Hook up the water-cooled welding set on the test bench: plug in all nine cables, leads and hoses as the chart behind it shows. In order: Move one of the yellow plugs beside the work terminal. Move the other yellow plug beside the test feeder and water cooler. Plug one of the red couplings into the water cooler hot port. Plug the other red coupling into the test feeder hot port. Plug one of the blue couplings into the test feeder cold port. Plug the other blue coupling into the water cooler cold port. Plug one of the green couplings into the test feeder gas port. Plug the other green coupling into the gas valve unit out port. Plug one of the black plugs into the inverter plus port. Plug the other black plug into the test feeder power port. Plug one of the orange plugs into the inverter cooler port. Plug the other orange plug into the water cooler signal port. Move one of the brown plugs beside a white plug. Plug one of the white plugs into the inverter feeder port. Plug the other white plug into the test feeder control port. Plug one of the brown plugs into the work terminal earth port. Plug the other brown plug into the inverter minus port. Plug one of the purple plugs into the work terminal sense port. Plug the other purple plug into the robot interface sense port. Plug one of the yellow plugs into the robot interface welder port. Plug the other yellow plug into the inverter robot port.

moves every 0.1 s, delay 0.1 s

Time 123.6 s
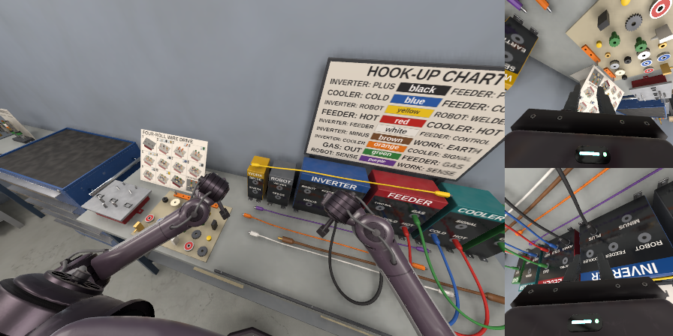C541 R579628340546575547429499571031e591615235 L456628362472577558412503453031e404607280

hold
hold
hold
hold
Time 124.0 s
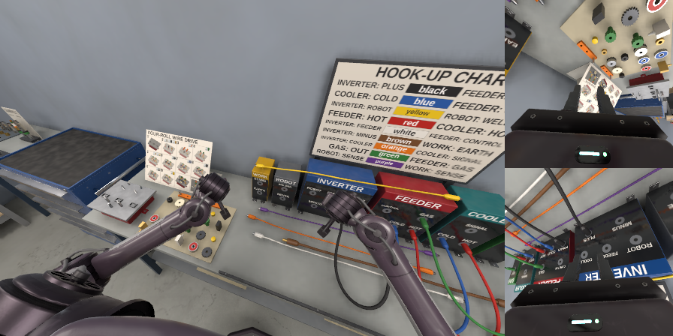C541 R579628341546575548429498571031e587616237 L456627362472576558412503453031e400607281

hold
hold
hold
hold
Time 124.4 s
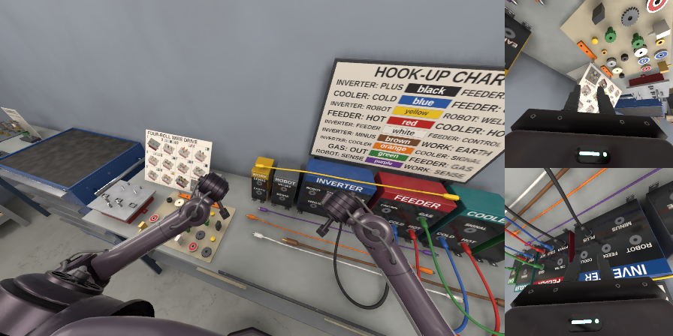C541 R579628341546575547429499571031e588615237 L456628362472577558412503453031e401607281

hold
R509499487500503500500 L514501501502497498500
R517499476500507500500 L528504504503494496500
R523500468500510500500 L540504507504491495500
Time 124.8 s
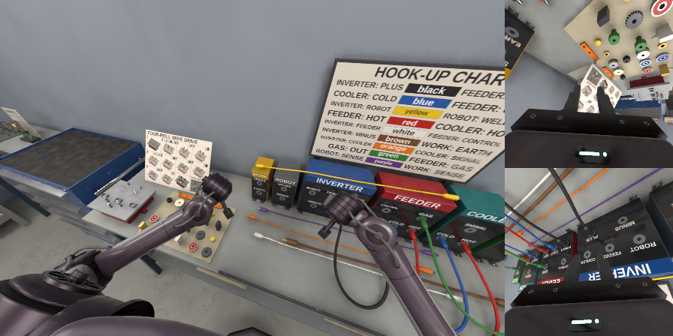C541 R581628337548575546432499573031e588616236 L460628363472576558413506450031e401607283

R527499462499512499500 L547505508505489493500
R529499460499512499500 L549506508505489492500
R527499461499512499500 L547509507505490493500
R522499467500511499500 L542517504503489495500
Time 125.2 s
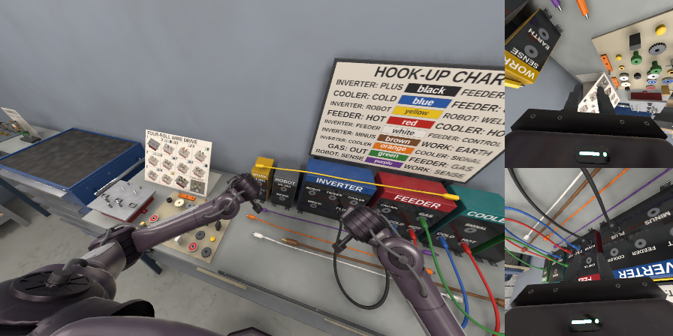C541 R593628319556575535447500585031e592616220 L482632367469575559425519436031e417605300

R516499475500508500500 L536527502500488497500
R509499484500505500500 L527536499497488500500
R504500491 L518543495495489502500
R502500495500501500500 L515546493494489503500
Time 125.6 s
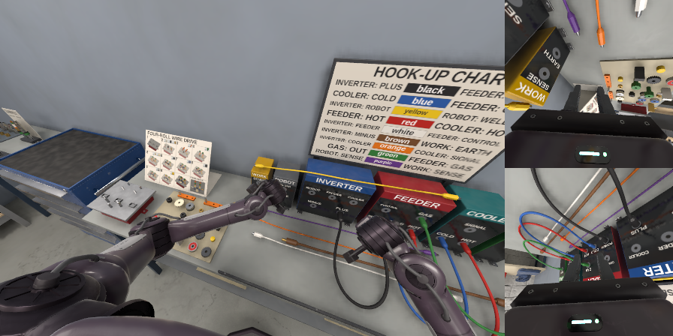C541 R598628312559575531454500589031e593615215 L494645368460576551437518424031e431606305

R501500496500501500500 L514545493493489503500
R500500496 L512538494494491502500
R500500497500501500500 L509530494496493502500
L504516496498496501500
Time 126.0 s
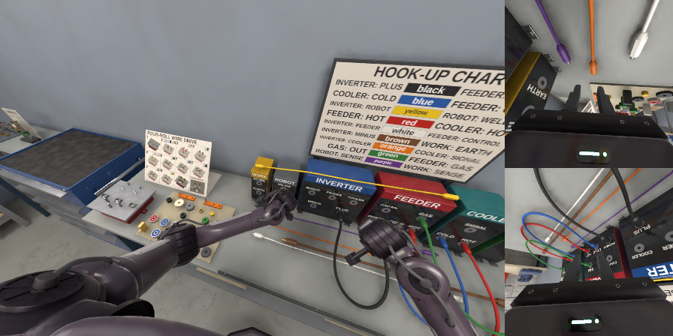C541 R599628310559575530455500590031e593615213 L500664365449578537449507414031e448610302

L500504498
R498499499
hold
hold
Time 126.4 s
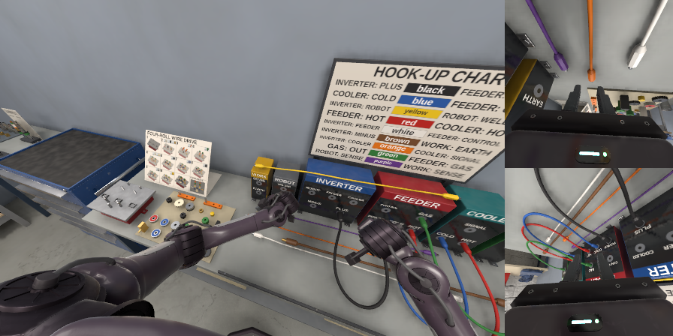C541 R599628310559575529456500590031e593615213 L501667365448578534451506413031e452610301

hold
hold
R498499499
L498499500
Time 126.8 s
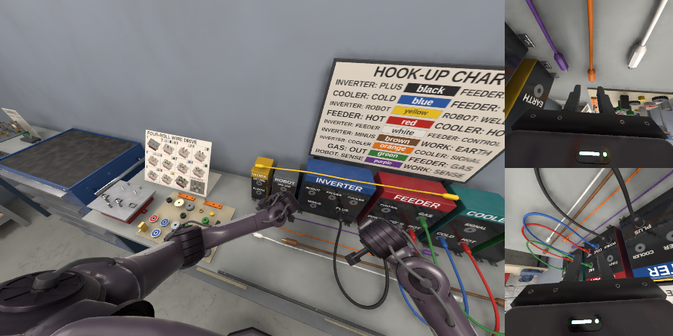C541 R599628310559575529456500590031e593615213 L501667365448578535451506413031e452611301

R498499499
hold
hold
L495505500499497502495
L491510502499493504500
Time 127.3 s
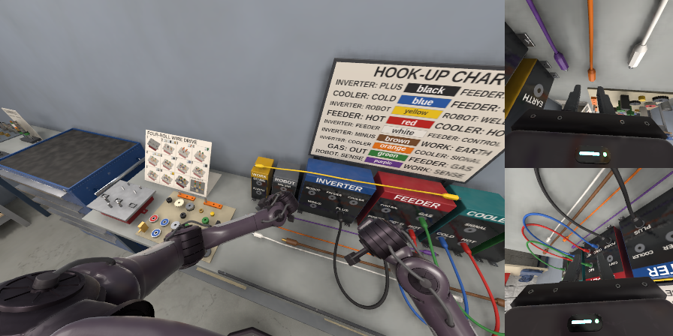C541 R599628310559575529456500590031e594615213 L501667365448578535451506413031e452610301

L491511503499492505500
L491512503498492505500
L491516501
L493518501
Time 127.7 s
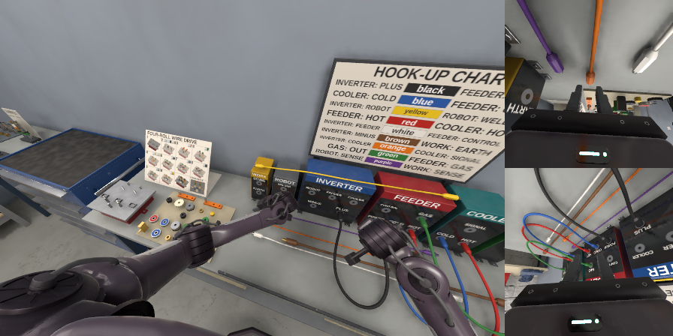C541 R599628310559575529456500590031e593615213 L497672366439575526461500408026e460609301

L495515500500500500500
L497510499
hold
L499501499
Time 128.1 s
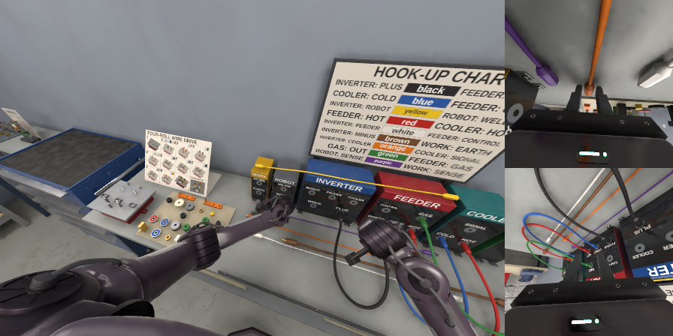C541 R599628310559575529456500590031e594615213 L495679367438574525462500407026e463609300

L498500499500500500474
L498499499
hold
hold
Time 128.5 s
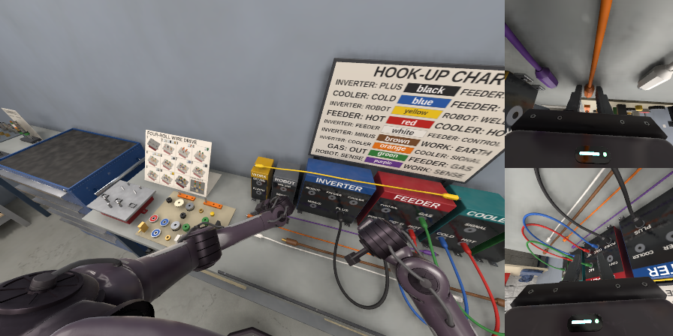C541 R599628310559575529456500590031e593615213 L495679367438574525462500407026e463609300

hold
hold
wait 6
R497499501501501500500 L494485500504502498500
R496499504503502501500 L489470500508505496500
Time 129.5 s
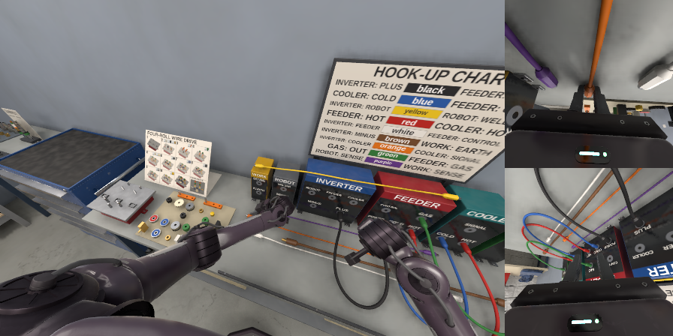C541 R599628310559575529456500590031e593615213 L495679367438574525462500407018e463609300

R494498506504503502500 L484460499510508495500
R492498507504504502500 L482453499511509495500
R489500510504505503500 L479452501512508496500
R486501514505506504500 L476453505513507498500
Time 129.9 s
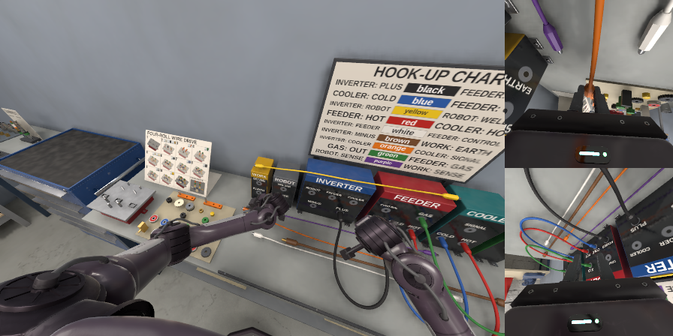C541 R597628313559575531460494592031e594615216 L490663367447574542453516413018e440609304

R479503518505507506500 L471456509513505502500
R474504522505508508500 L467458512513504505500
R471505525506508508500 L464459514513503505500
R470505525507508508500 L464460514513503505500
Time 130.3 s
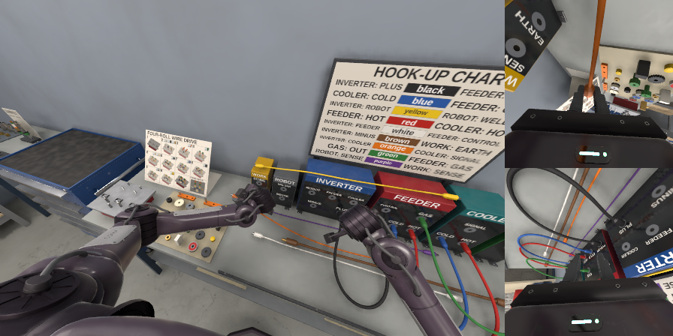C541 R588630321555578530472484595031e591616226 L478643371451563561445532423018e421597310

R472507523506508508500 L464460513514503505500
R474511521506508508500 L464460512514503505500
R478516518504509506500 L464462512512501504500
R482522514500510504500 L464464512510500504500
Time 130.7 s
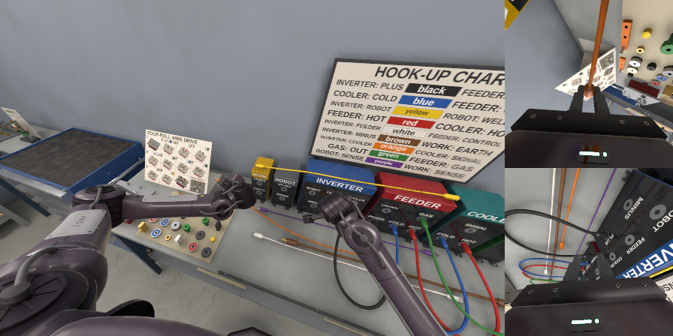C541 R576633332550581530487472595031e586616237 L462626377451545575438543434018e406580311

R487531510495511501500 L464467512507497504500
R491539506491512498500 L463470512505494502500
R494544502490513497500 L463471511504494502500
R496546499489513497500 L463472510504494502500
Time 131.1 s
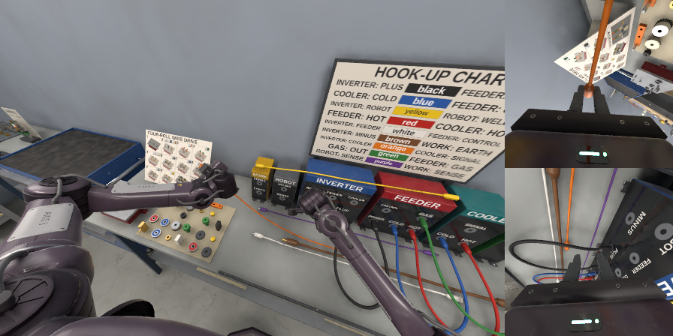C541 R570647338553583516504479598031e580614248 L445611384446534577439548436018e395570307

R498541498490511497500 L468475509504495502500
R498532498493508498500 L475480507503496502500
R499517498497504499500 L487488503502497501500
R501504498 L497495499
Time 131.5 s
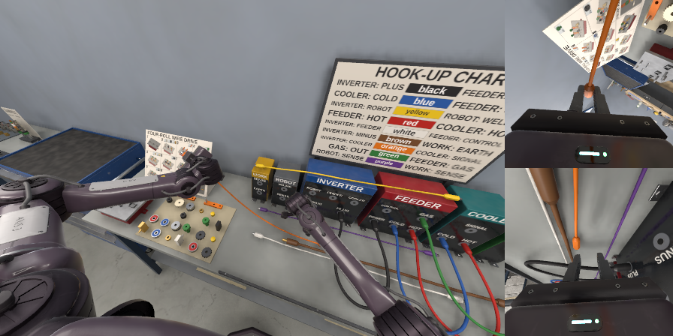C541 R569666338558581493521493598031e571613257 L431601389439528574443549434018e390566302

R502500498500500501500 L501498497501500500500
hold
hold
L500500499
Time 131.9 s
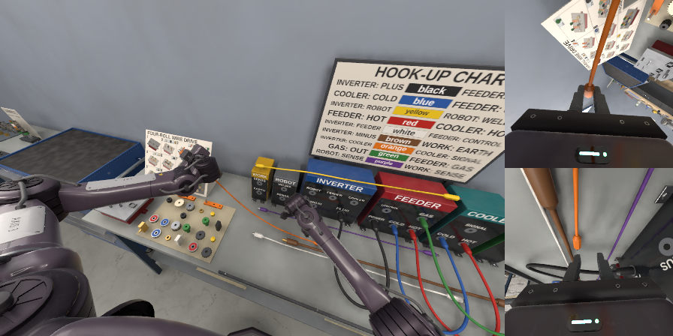C541 R569667338557581492522494597031e570613258 L430600389439527574443550435018e389566302

hold
hold
hold
hold
R502504493498505497493
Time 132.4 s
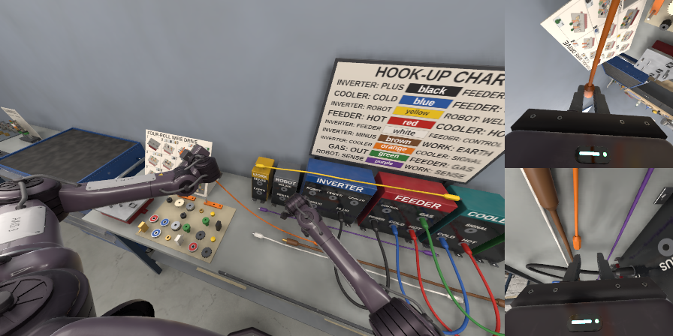C541 R569667338557581492522494597031e570613258 L430600389439527574443550434018e389566301

R501509488495509495500
R500510487494510494500
R500511488495510494500
R503515491497506497500
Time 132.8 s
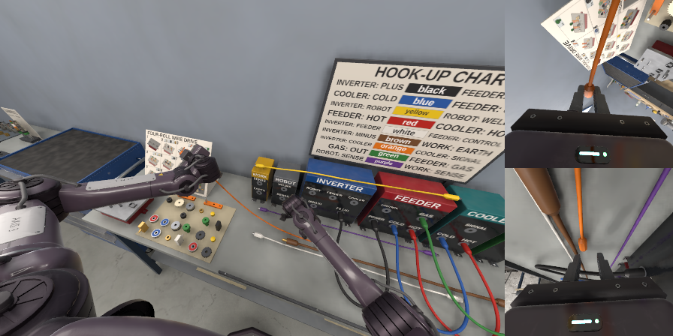C541 R569670334561577481532498595031e567611261 L430600389439527574443550434018e389566302

R505518494
R505515496
R502510497
R500505498
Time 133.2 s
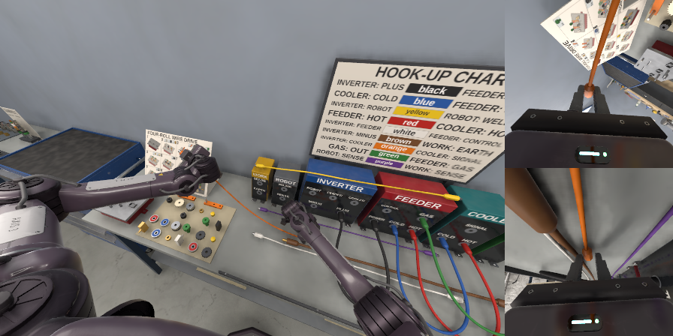C541 R570677332562574475537500593024e564611262 L430600389439527574443550434018e389566301

hold
hold
R501499499500500500476
hold
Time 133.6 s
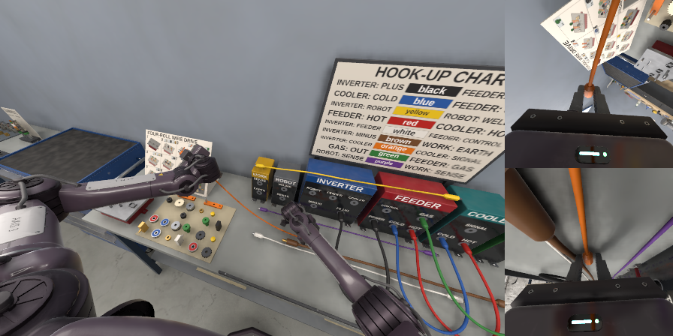C541 R570679332562575475537500593024e563611262 L430600389439527574443550434018e389566301

hold
hold
hold
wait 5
R501499497
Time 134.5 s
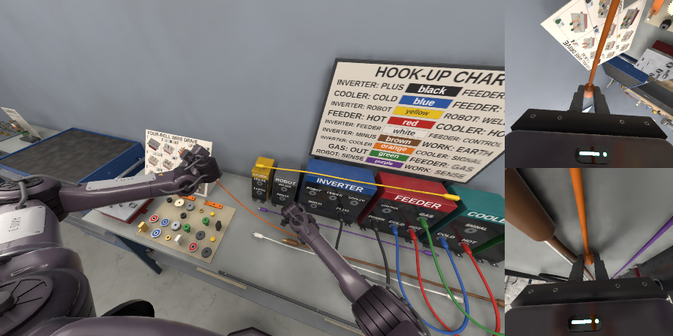C541 R570679332562574475537500593018e563611263 L430600389439527574443550434018e389566301

hold
hold
hold
R500488501502496501500 L502499496498502500500
R500477503504491501500 L504499494495505501500
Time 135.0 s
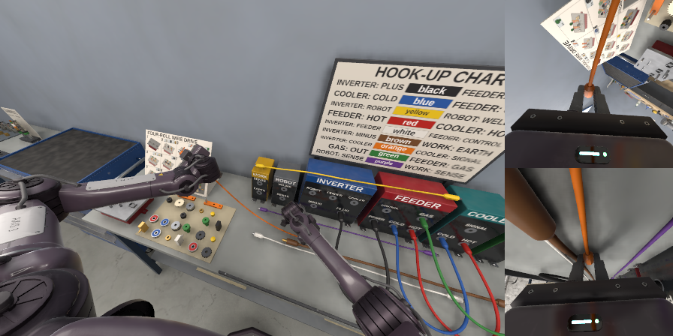C541 R570679332562574475537500593018e563611262 L430600389439527574443550434018e389566302

R501469503505488502500 L505498491493507501500
R501463504506486502500 L505497490493508501500
R501461505506485502500 L505498490492508501500
R500461505505485502500e516501489 L506498491492509501500
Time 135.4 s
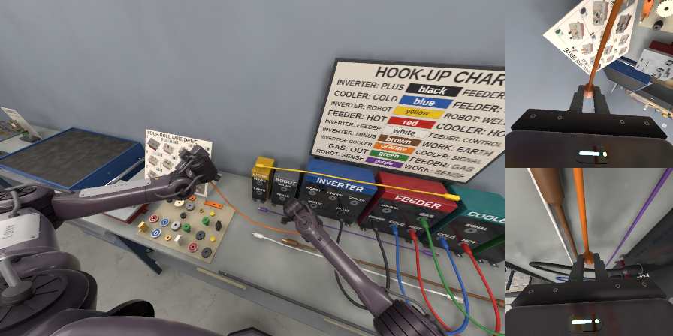C541 R570666334563577493520493598018e574613256 L432600386446534577436543436018e387569297

R500462506506485502500 L506499491492509501500
R500462506506486503500 L505499492492508502500
R500461505506486503500 L506500491492508502500
R500461504506485502500 L508500490492508502500
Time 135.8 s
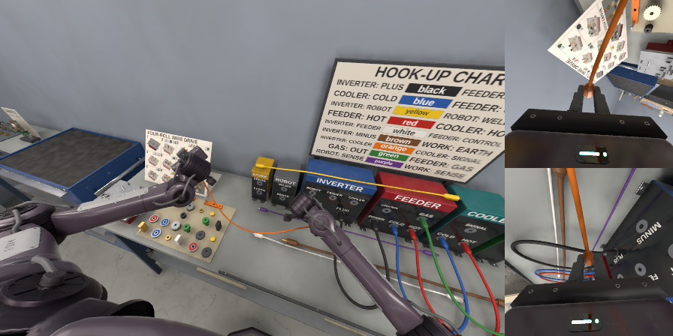C541 R570647338558580517495483598018e582613249 L434600382457545578426532441018e387581292

R500463501504485500500 L513502488492508502500
R501464497503485499500 L519505485492508503500
R503465493502485497500 L527509483491508504500
R504466490501485495500 L535512482491509504500
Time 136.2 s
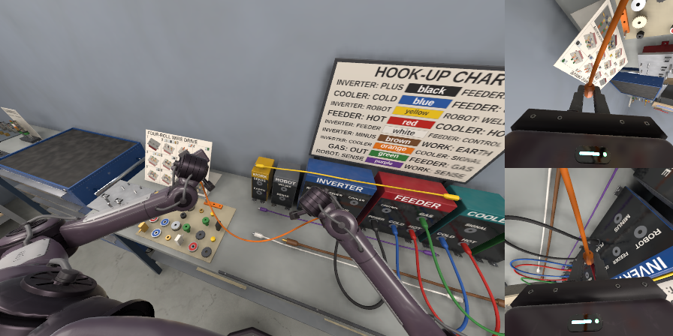C541 R570632338553578533474478594018e585614245 L439601378464552577419524446018e389586291

R505467489500485495500 L538514482491509504500
R504468489500485495500 L538515482491508504500
R503472490500487495500 L532512484493507503500
R502478492500490496500 L525509487494506502500
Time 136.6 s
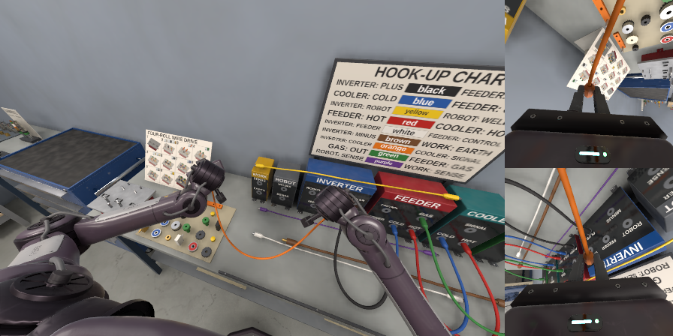C541 R571617334549574546451480585018e586615240 L455608371470560574411511455018e393588295

R501488494 L514505492
R501496497
R500499499500500500500
hold
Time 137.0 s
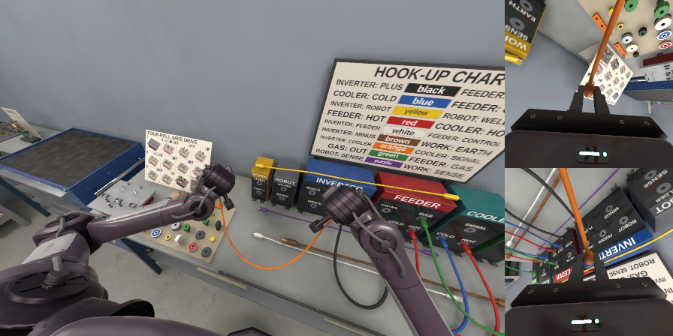C541 R571611332547572550443482580018e586616238 L461610367473564572409507459018e396590297

hold
hold
L502499498
L503499497
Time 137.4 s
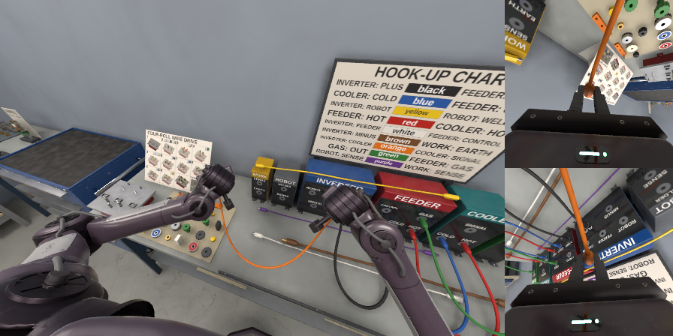C541 R571611332547572550443482580018e586616238 L461610367473564572409507459018e396590297

hold
hold
hold
B500498499
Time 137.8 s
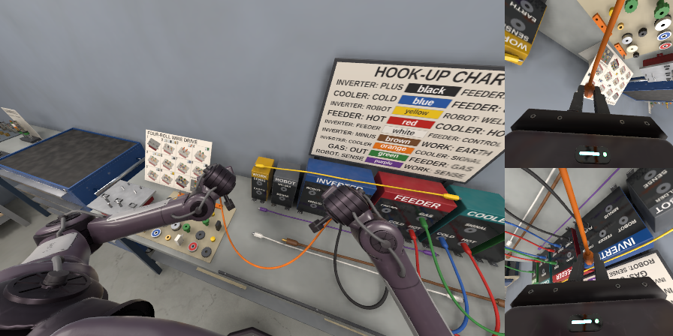C541 R571611332547572550443482580018e586616238 L462610367473564572409507459018e396590297

B500491497
B499480494
B498468490
R507500496501500501500 B498458487
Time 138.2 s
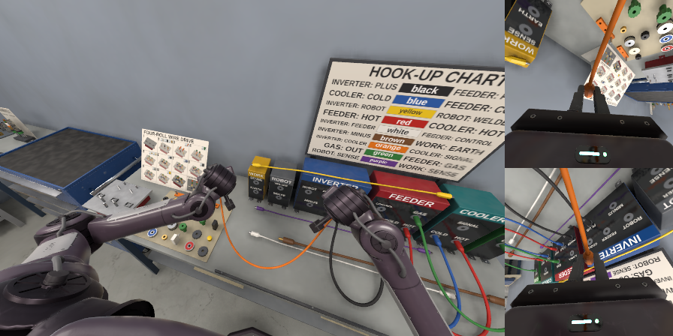C541 R573611332548572550443482580018e588616236 L463611367473564572409507459018e399590296

R506500496 L506497496 B498451484
B497445483
B497441482
B497440481
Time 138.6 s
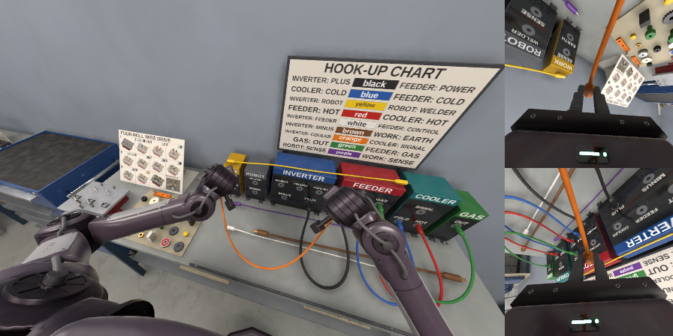C541 R572611332547572551443481580018e586616237 L462610367473564572409507459018e396590297

B497441481
B497443481
B497447483
B497453485
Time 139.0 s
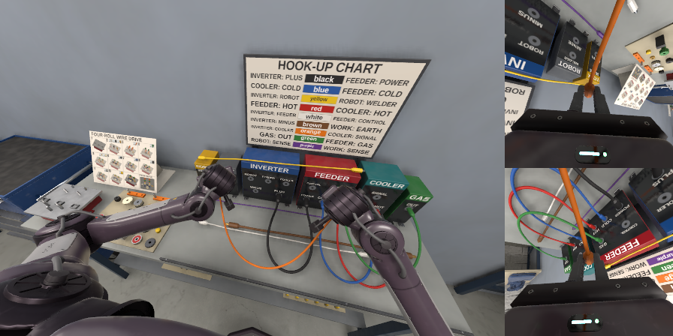C541 R571611332547572551443481580018e585616238 L461610367472564572409507459018e395590297

B498462488
B499472491
B500482494
hold
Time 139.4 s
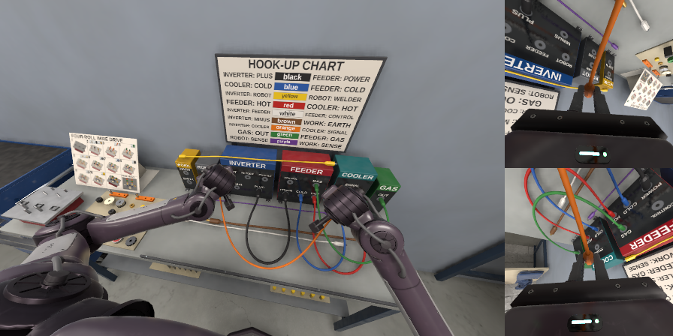C541 R570611333547572551443481580018e583616239 L461610367472563572409507459018e393590298

hold
hold
hold
hold
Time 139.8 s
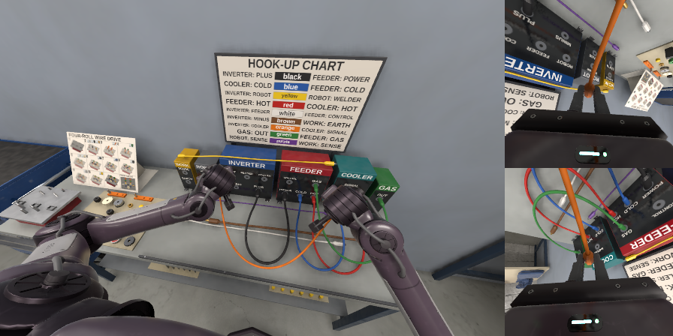C541 R571611332547572551443482580018e587616237 L462611367473564572409507459018e397590297

hold
hold
hold
hold
